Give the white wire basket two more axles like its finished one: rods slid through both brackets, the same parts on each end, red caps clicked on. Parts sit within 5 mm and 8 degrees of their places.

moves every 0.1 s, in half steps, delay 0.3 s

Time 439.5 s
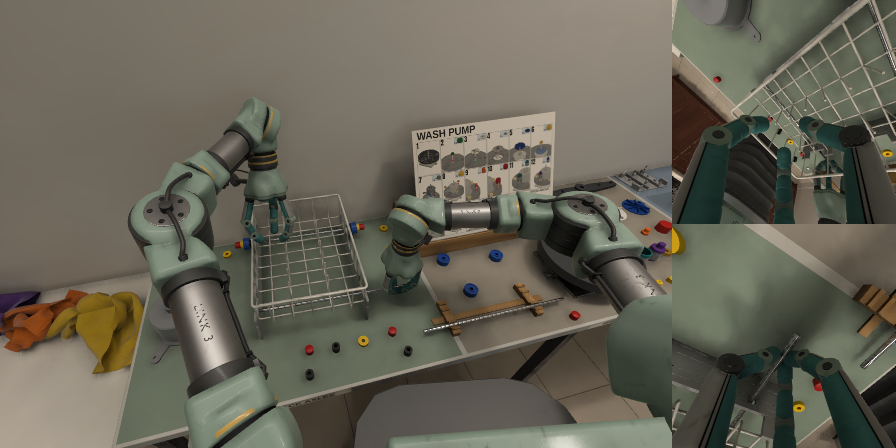C544 R537666366498600499520500402003t500487647i504505646m493505644e605595347 L465625375502594466496534594040t500528647i524486647m476486647e446574327

hold
R502498496
R504498498
R502498498
R500498498
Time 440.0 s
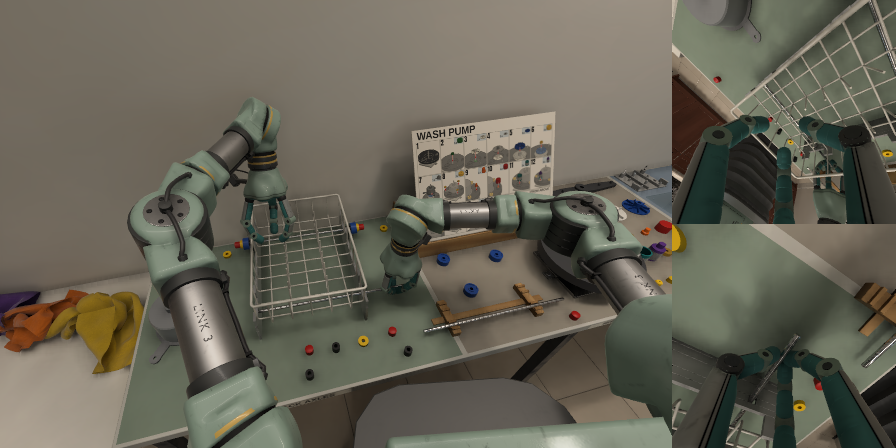C544 R537666366498600499520500402003t500487647i504505645m493505644e605595347 L465625375502594466496534594040t500528647i524486647m476486647e446574327

R498498498
R498498496502500498500
R500498498
R504496498
R502496498
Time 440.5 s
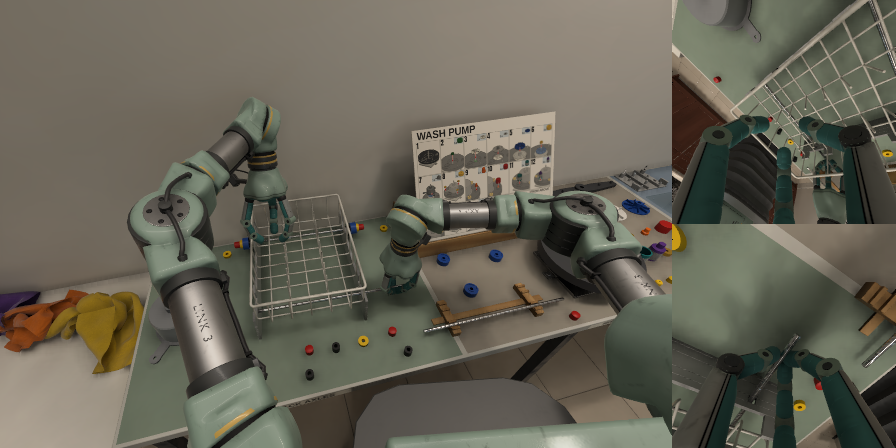C544 R536666366498600499520500402003t500487647i504505645m493505644e605595347 L465625375502594466496534594040t500528647i524486647m476486647e446574327

R500498498
R498498498
R496498496
R494498495
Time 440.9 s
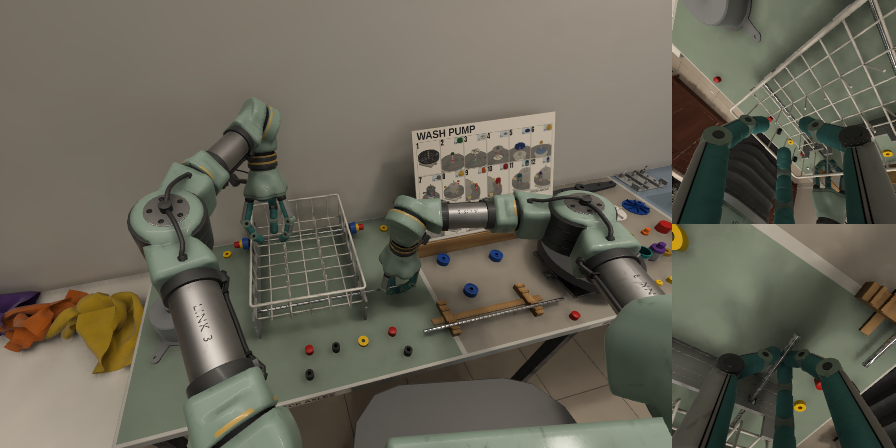C544 R536666366499600500521500402003t500487647i504505645m493505644e604595347 L465625375502594466496534594040t500528647i524486647m476486647e446574327

R492498495
R490498495
R490498495500500502500
R492498495
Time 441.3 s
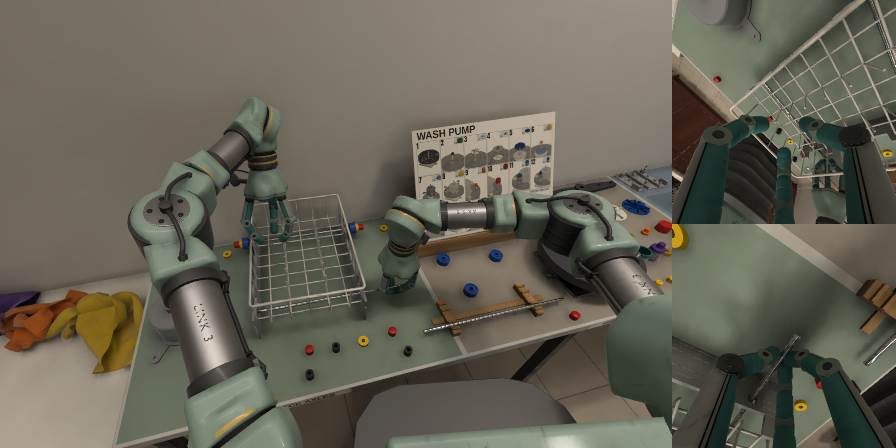C544 R536666366499600500520500402003t500487647i504505645m493505644e604595347 L465625375502594466496534594040t500528647i524486647m476486647e446574327

hold
hold
hold
hold
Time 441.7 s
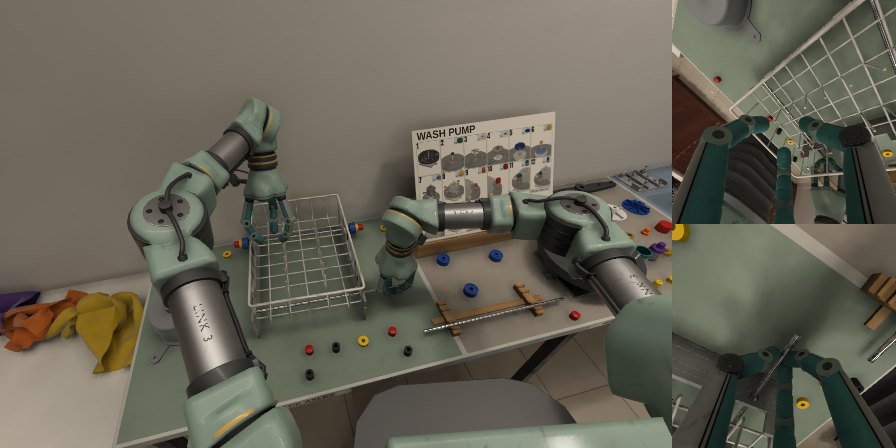C544 R534666366498600500520500402003t500487647i504505645m493505644e602595347 L465625375502594466496534594040t500528647i524486647m476486647e446574327

R498498498497500510500
R496498498496500522500
R492500497492500535500
R488500495491500545500
R484500494491500553500
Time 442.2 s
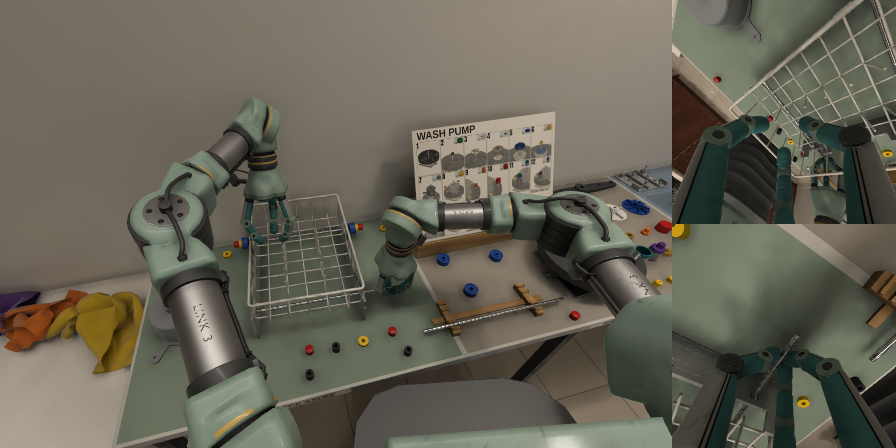C544 R533666365496600499520500402003t500487647i504505645m493505644e602595347 L465625375502594466496534594040t500528647i524486647m476486647e446574327

R482502494490500557500
R482500494491500553500
R482500494494500544500
R482498494495500530500t500512494i490491492m509494494
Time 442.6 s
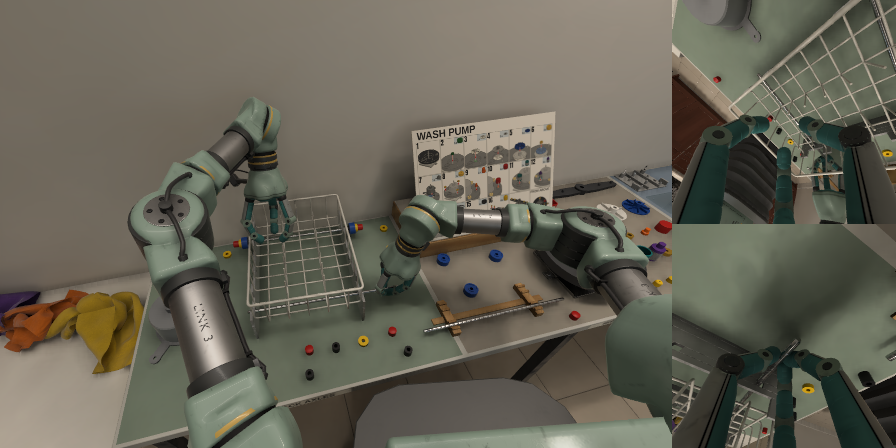C544 R530666365473596495520500402003t500487647i504505645m493505644e612603346 L465625375502594466496534594040t500528647i524486647m476486647e446574327

R482498494t500510495i492492494m507495496
hold
hold
hold
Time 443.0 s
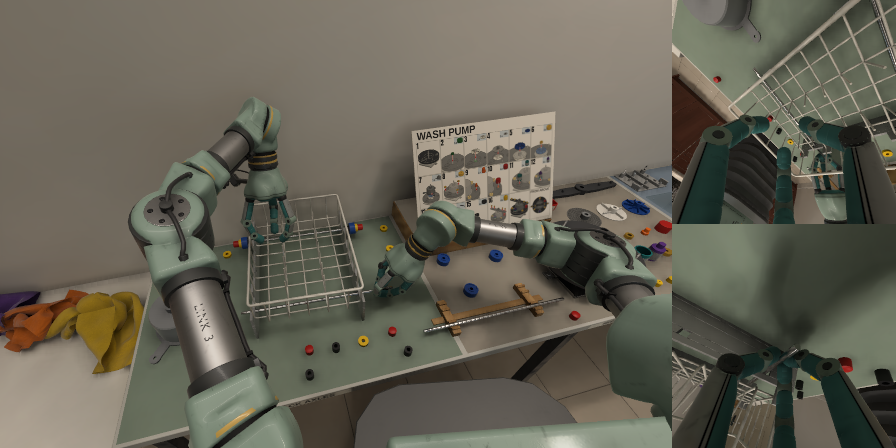C544 R527666364452587491520501402003t500487647i504505645m492505644e620614343 L465625375502594466496534594040t500528647i524486647m476486647e446574327

hold
hold
R500498498t500505498i496496497m504497498 L500498498502492500500t500494500i495503500m505503500
R500496498t500501500i499500500m501500500 L496498500504482500500
R502490498t500499500i501501500m499501500 L490500503506468501500t500494500i495503500m505503500
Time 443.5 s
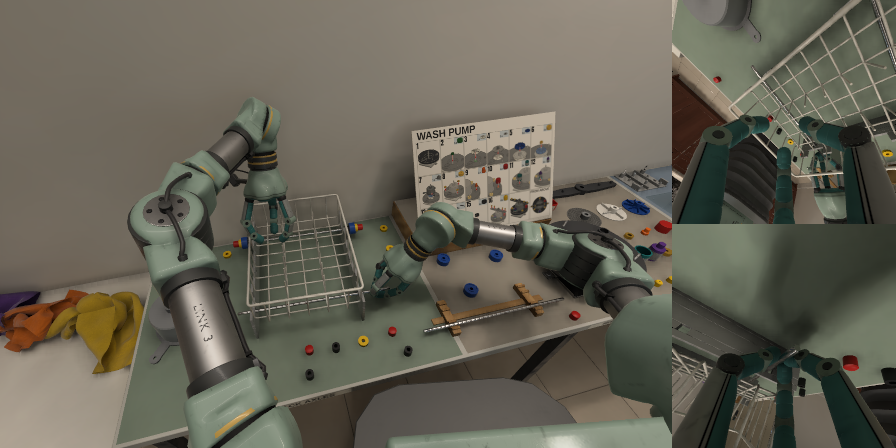C544 R525666364451586491520501402003t500487647i504505645m492505644e620615343 L465625375502594466496534594040t500528647i524486647m476486647e446574327

R508482499500502500500t500497500i502501500m497501500 L485500505510456501500t500496499i495503498m505503498
R516470498498510498500t500496499i503501499m497501499 L481502506512444503500t500499500i499501500m501501500
R524460496492520495500t500493499i510505499m493503500 L477504508514436505500
R525456492483540492500t500495499i512505500m494503501 L475504510513426507500
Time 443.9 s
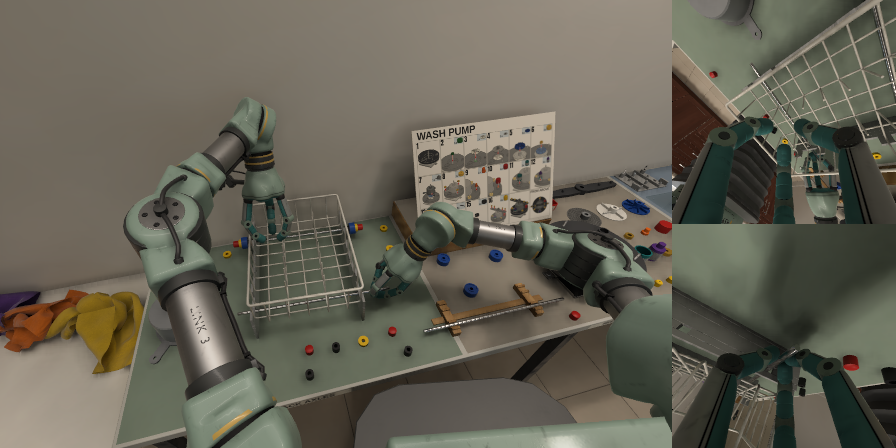C544 R525666364451586491520501402007t500485647i506506646m491507645e620615343 L464625376505595468486533594028t500521647i519489647m481489647e445575326

R521458488475558489500t500498500i509503501m494503502 L473504511513420507500
R515460489469572489500 L473504511513416509500
R508458499465578488500i502500501 L473504511513414511500
R502452520463580488500 L473504513513414513500
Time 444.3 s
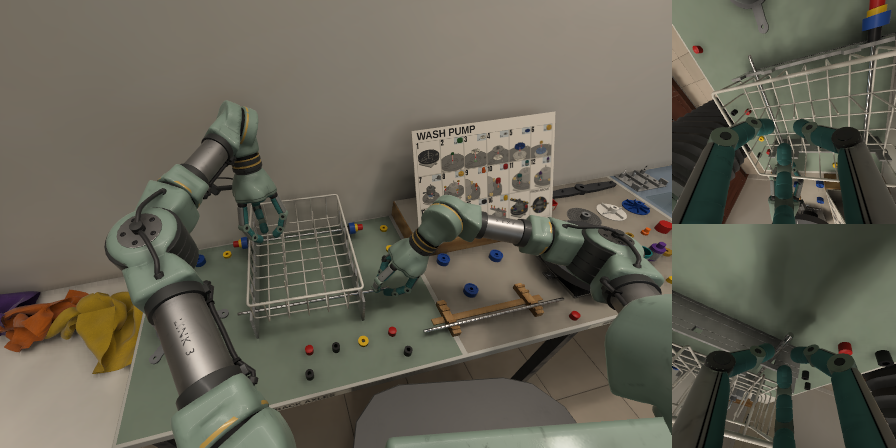C544 R529660364452587493508496400022t500479646i515511645m485509645e622612343 L461626378512597477454525585026t500521647i519490647m481490647e439579323

R494442542461580486500 L473504513511414515500
R481428566461578486500 L475504514508414517500
R470420581459576486500 L475504514506416517500
R459416584457578490500 L477504514504420517500
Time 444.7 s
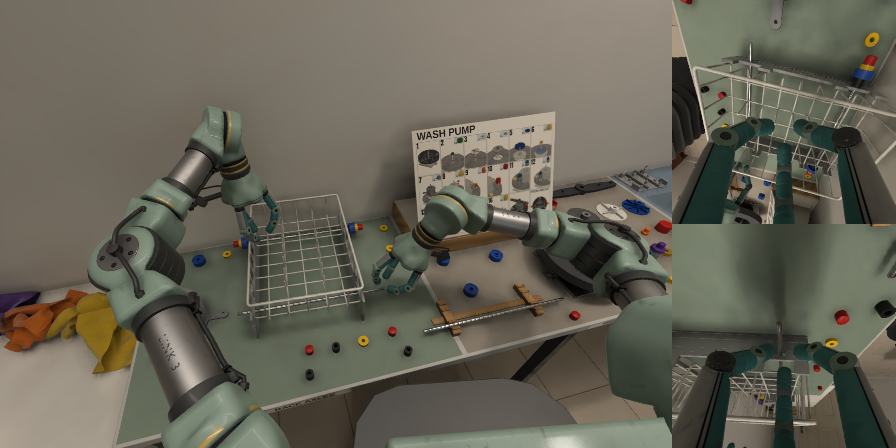C544 R530654365455589496467479408025t500479646i518511646m483510646e623609343 L456627381513599490420516557027t500521647i519490647m481490647e433584319

R452418578454580495500 L479502512503428514500
R450428563458578502500 L483504510503438512500e507494507
R451440549463572506500 L487508507501448510500e508496505
R456458534471560509500 L491516505501460510500e509500509
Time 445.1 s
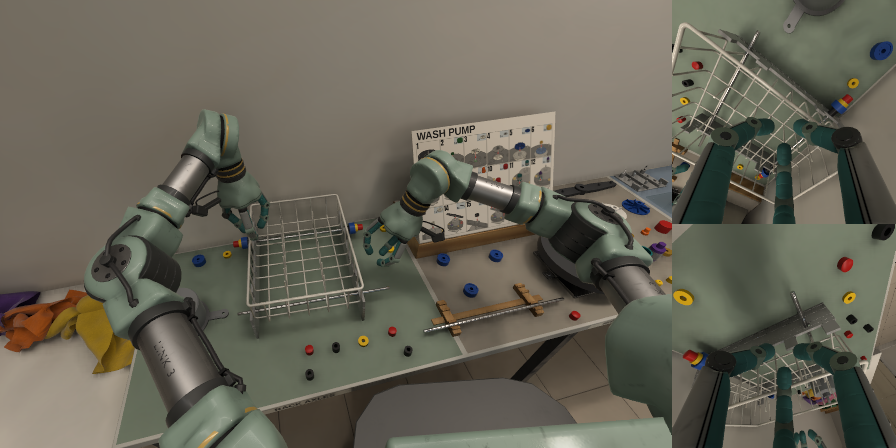C544 R525642377459591493431465437025t500479646i518511646m483510646e612600346 L451628384507600498402507517027t500521647i519490647m481490647e431588318

R459474524477548510500 L494522501499472506500e507514507
R467498513485532509500 L498528500500484504500
R471516505 L500530500500492502500
R482520498 L502522498
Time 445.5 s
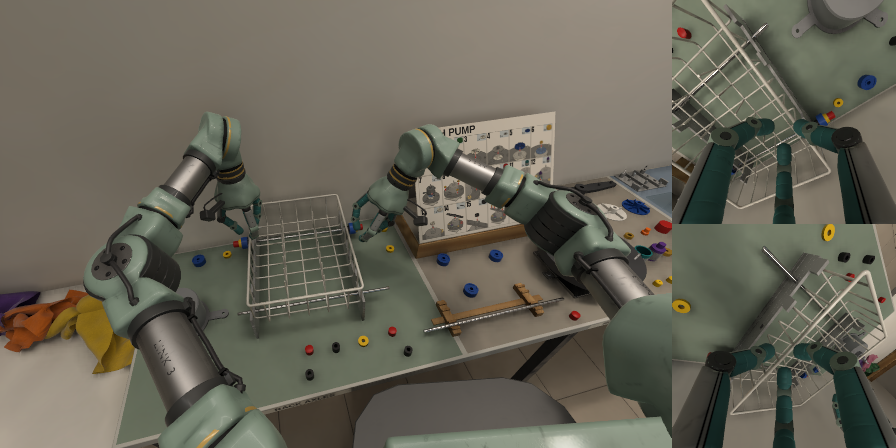C544 R517634385454588491415453474025t500479646i518511646m483510646e599595347 L449630385501600500401501490027t500521647i519490647m481490647e431587318

R490512497
L502502496
hold
R502498496
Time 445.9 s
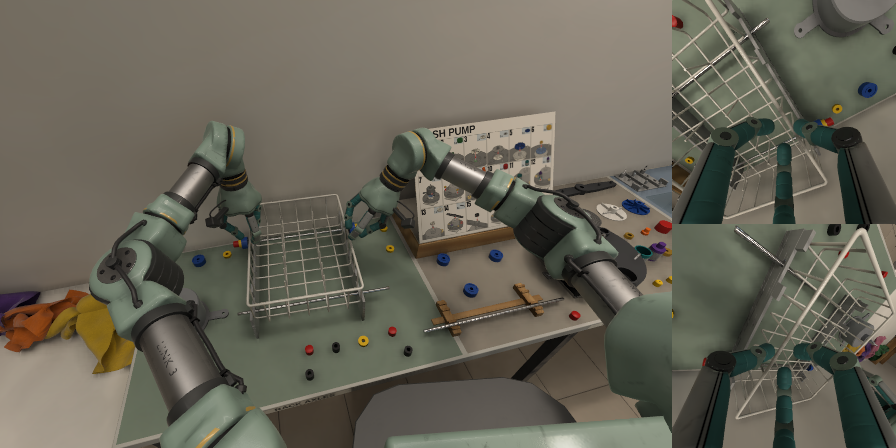C544 R512635387451587491415450486025t500479646i518511646m483510646e595597347 L448635386500600500401500485027t500521647i519490647m481490647e431590318

hold
hold
hold
L504496498
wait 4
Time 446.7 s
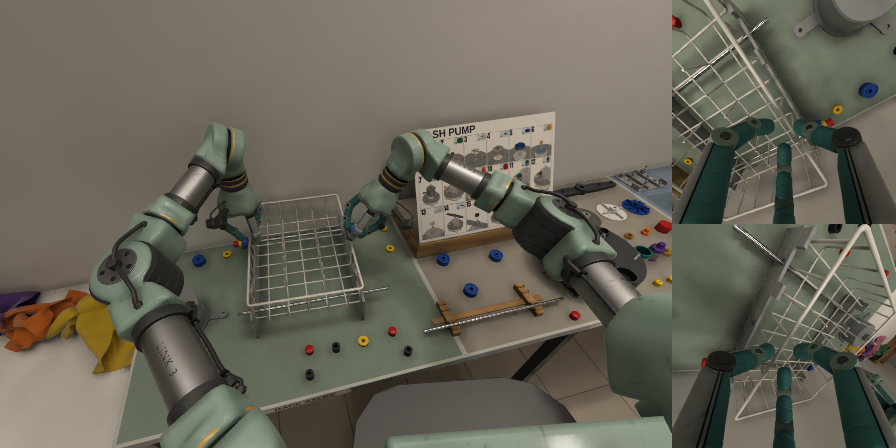C544 R512636387450586492415450486025t500479646i518511646m483510646e595597347 L448635386500600500401500485027t500521647i519490647m481490647e431591318

R497508494 L502510498500498500500
R491520493 L502524498
R487528491 L502534498
R487528493 L500532498
R490518495 L500522496
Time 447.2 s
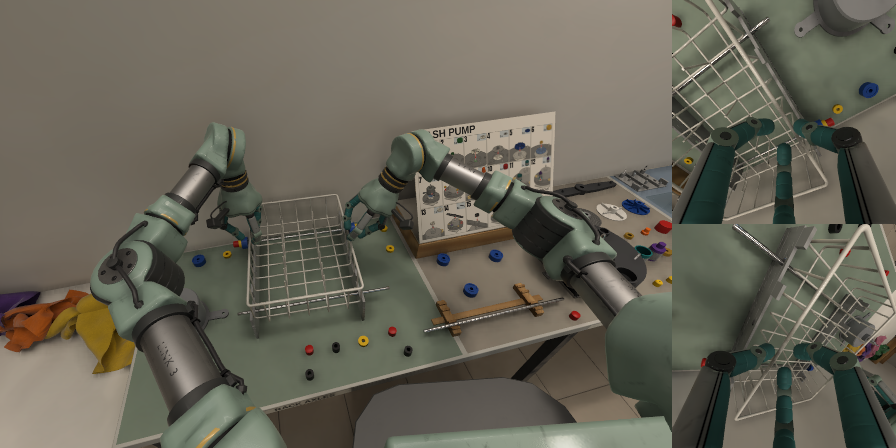C544 R512636387450586492415450486025t500479646i518511646m483510646e595597347 L448635386500600500401500484027t500521647i519490647m481490647e431591318

R494510495 L502512496
hold
R502500496
hold
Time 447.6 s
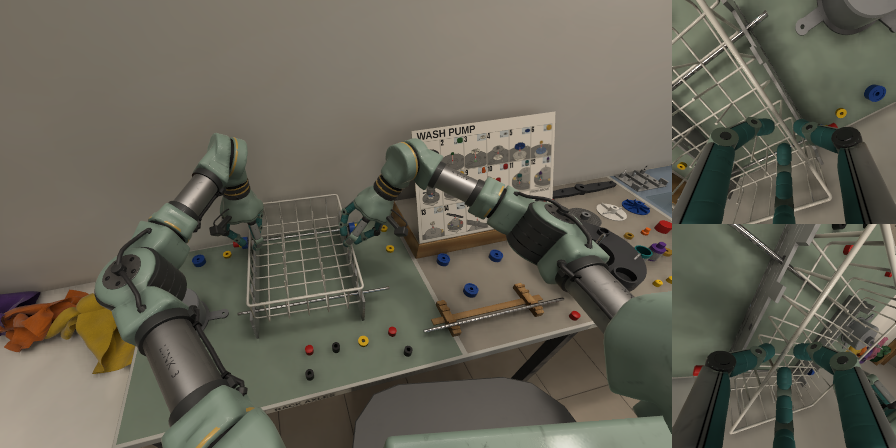C544 R509641386450586492415450486025t500479646i518511646m483510646e593600347 L448641386500600500401500484027t500521647i519490647m481490647e431594318

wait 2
Rt500504500i497498500m503498500 Lt500495500i496502500m505502500
Rt500505500i496497500 Li495503500m505503500
Rt500505500i496497500m503498500 Lt500494500i495503500m505503500
Rt500505500i496497500m504498500 Lt500494500i495503500m505503500
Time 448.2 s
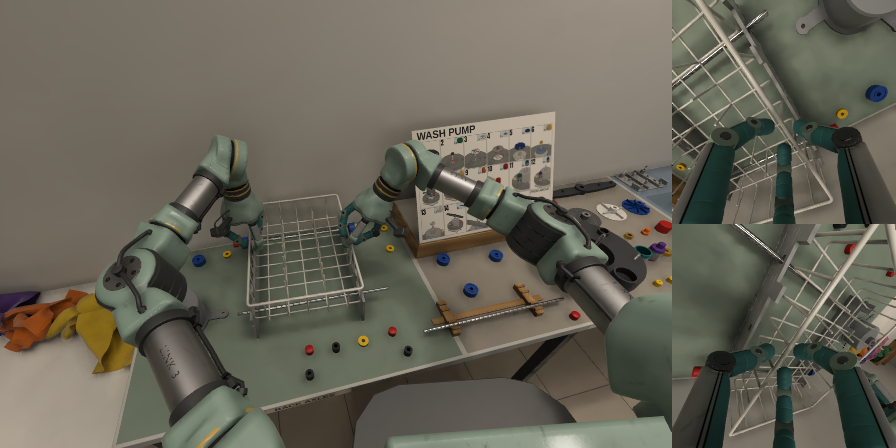C544 R509641386450586492415450486025t500479646i518511646m483510646e593601347 L448642386500600500401500484026t500521647i519490647m481490647e431595318

Rt500505500i496498500m503498500 Lt500497500i495503500m505503500
Rt500505500i496498500m504498500 Lt500500499i494503499m506503499
Rt500499500i495497500m504498500 Li494503499m506503499
Rt500499500i495497500m504498500 Li495503499m505503499
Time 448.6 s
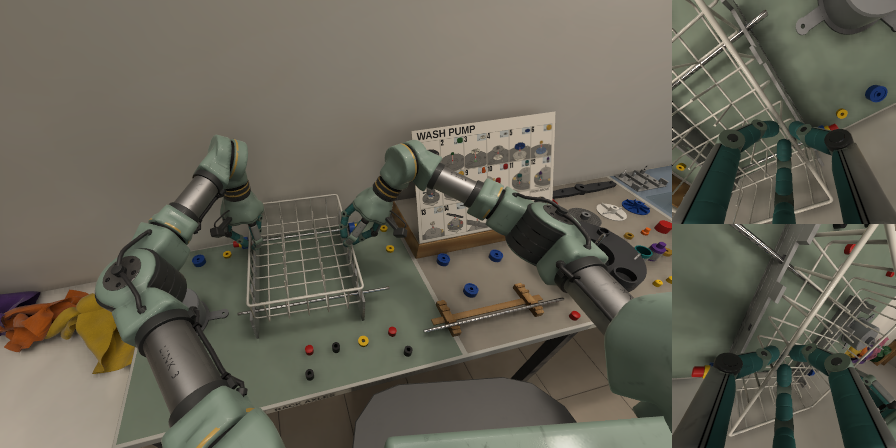C544 R509641386450586492415450486014t500486646i513507647m487508646e593601347 L448642386500600500401500484013t500515648i513493647m488493647e431595318

Ri495496499m504497500 Li496502500m504503500
Ri494496499m504497500 Lt500497499i497501498m503501498
Rm505496500 Lt500493497i493504495m508504495
Rt500502499i498498498m502498499 Lt500489495i488507491m512507491
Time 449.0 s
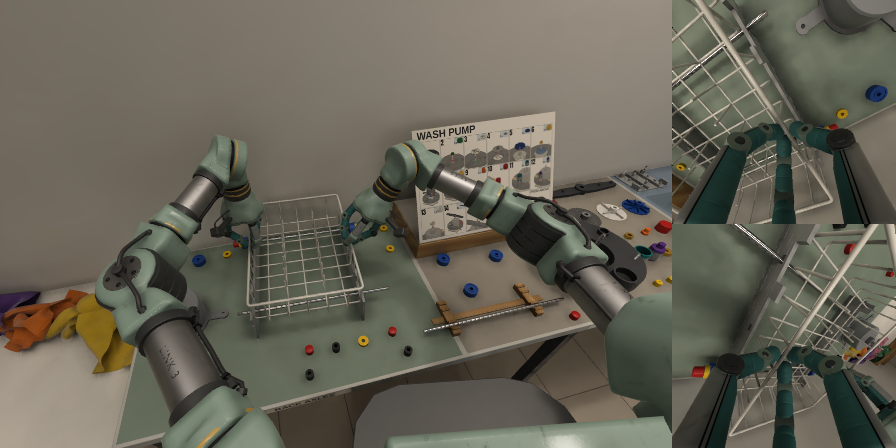C544 R509641386450586492415450486008t500486647i509506648m490506647e593601347 L448642386500600500401500484006t500516647i507496647m493496647e431595318

Rt500506497i493495495m506496495 Lt500489494i487507491m513507491
Rt500510495i488492492m511493492 Lt500489495
Rt500512494i485491490m513491490
R506496499t500511495 L504494496i488507492
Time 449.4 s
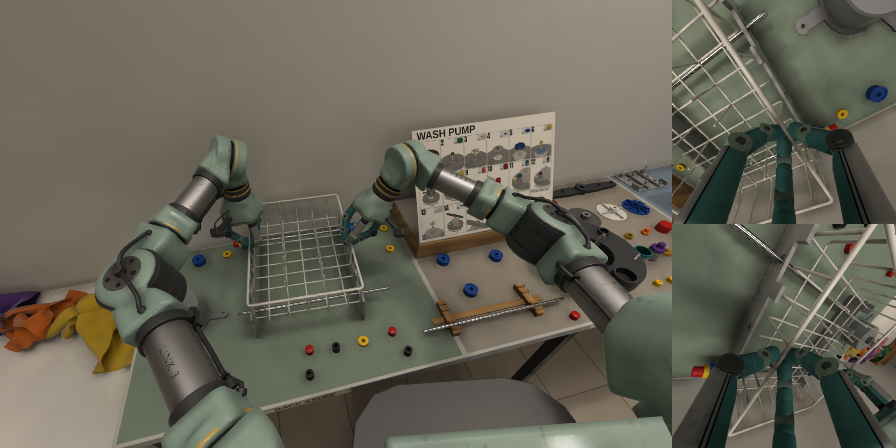C544 R509641386450586492415450486005t500486647i507505648m493505648e593601347 L448642386500600500401500484002t500514646i506497646m494497646e431595318

R510494499500498500500m513492492 L507494495502498500500
R514494501500496500500i487491491 L513494493502496500500
R518494504500494500500m512492492 L517494490500494500500
R521494506500494500500 L521494488500492502500
R523494506500492500500 L523494488500490502500
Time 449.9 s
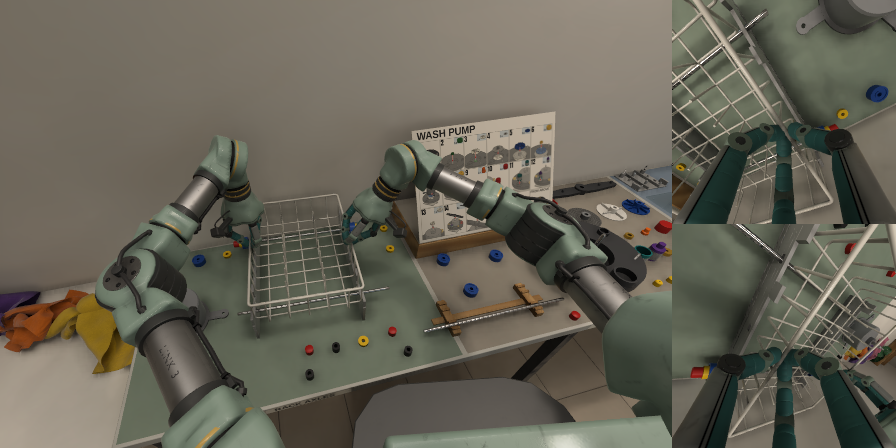C544 R509642386450586492415450486001t500488646i505504646m494504646e593601347 L448642386500600500401500484002t500513646i506497645m495497646e431595318

R525494507500492500500 L523494488500490500500
R523494506502492500500 L521494488500490500500
R520494504502494500500 L519494490
R516494504500494500500 L513494491
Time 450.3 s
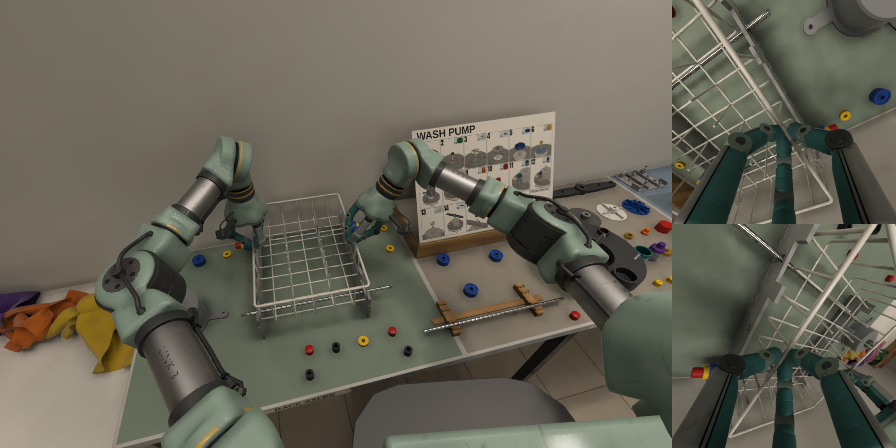C544 R511641387451587490415450483001t500488646i506504646m494504646e593600347 L451642385500600500402500480002t500513646i506497645m494497646e430595318

R510494501500496500500 L509494493500498500500
L507494495500498500500
hold
hold
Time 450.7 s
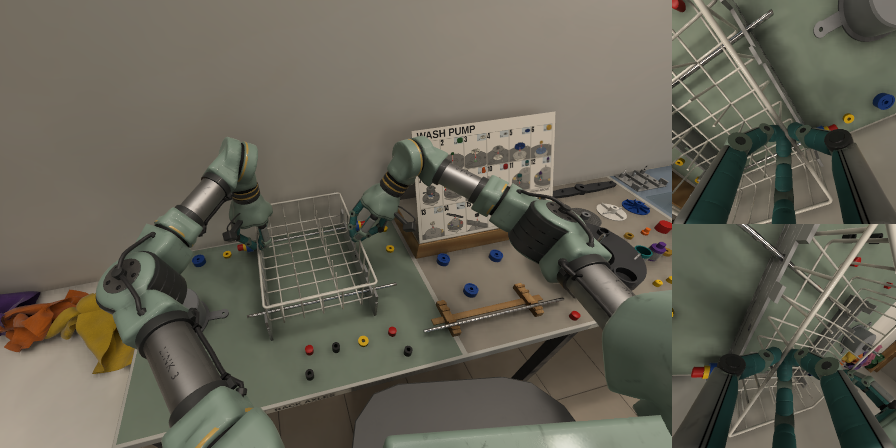C544 R514641389451587488416450479002t500488646i505504646m494504646e594599347 L454642384500600500403500476002t500513646i506497645m494497646e430596318

hold
hold
hold
L502492496
hold
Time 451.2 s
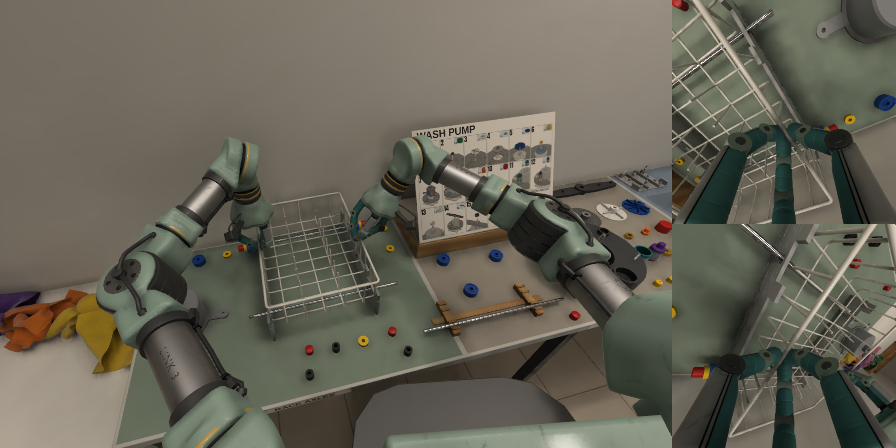C544 R514641389452587487416450479001t500488646i506504646m494504646e593599347 L454642383500600500403500475002t500513646i506497645m494497646e430596318

hold
R505496494t500509495i489493492m510493493 Lt500492496i490506494m510506494
R505496492t500502498i498498497m502498497 L502490498t500500498i500500497m500500497
Rt500494500i509504500m492504500 L502482498t500508500i511494500m488494500
R507494495t500492501i512506501m488506501 L502472496t500511501i515492501m485492501
R508488497t500492500i513506501m488506501 L507460491500502502500t500510501i514492502m486492502
R512480499i508504501m493504501 L514450479498504504500i508496501m492495501
R518470502t500499500i503502500 L530448457493508507500t500501500m497498500e500456496
R526464503500500498500 L549452431491512511500e497452494
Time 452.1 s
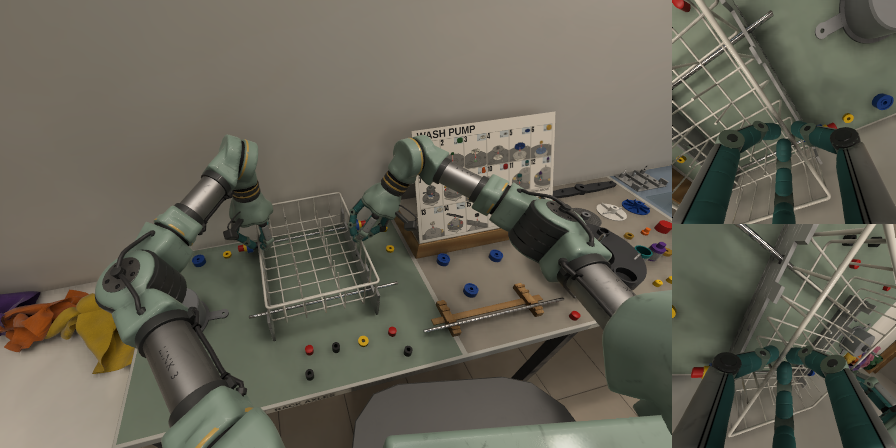C544 R514641389452587488416450479014t500483646i512507646m488507646e594599347 L454640384500600500403500475019t500520646i514492645m486492645e430595318

R532468501502496496500 L570462398488518519500e495448489
R536478498503494494500 L587474374487522525500e499450492
R541498494503488490500m501500500 L597486357489524529500e508448499
R545514492503486486500 L601496349491524533500
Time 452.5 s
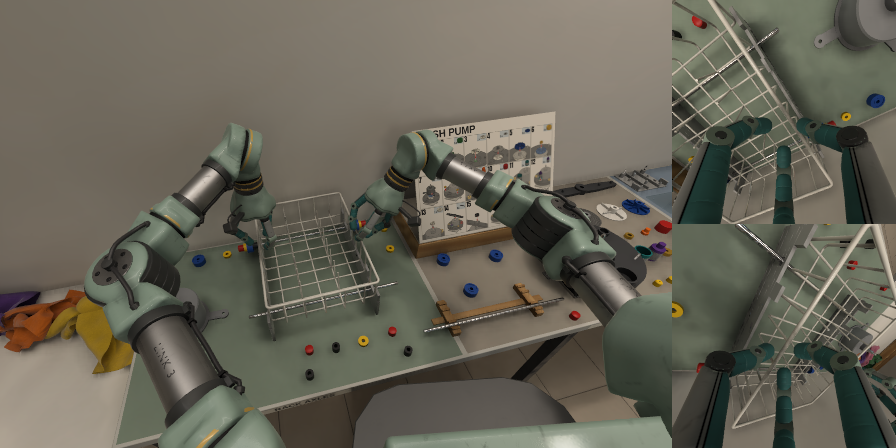C544 R516638389452587487416450479027t500479647i519511647m481511647e595597347 L457633379497600498402497478033t500525646i521488646m479487646e430589317

R551528491506480480500 L602502347495522534500e534456521
R559540490508476477500 L599510349496520536500e555458538
R566546486511472475500 L594518361498518536500e573464551
R568548487511472475500 L589526376500516536500e594478566
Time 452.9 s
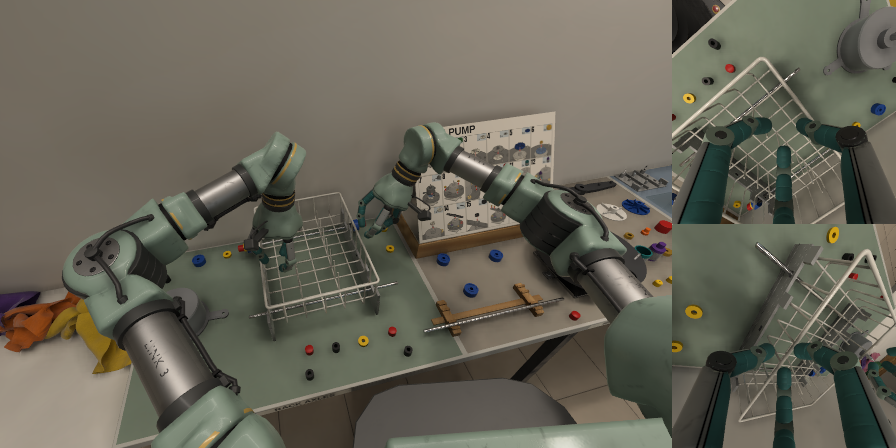C544 R522636389456589486415454474026t500479647i519511647m482511647e597594347 L471630359482598494402482491033t500525647i521488646m479487646e429581315

R566546484510474477500 L580538401501514534500e610490571
R559542488510476479500 L574548425503512532500e619504572
R551536489510480483500 L563562452503508530500e618522568
R541530490510482485500 L557574473503506528500e623528560
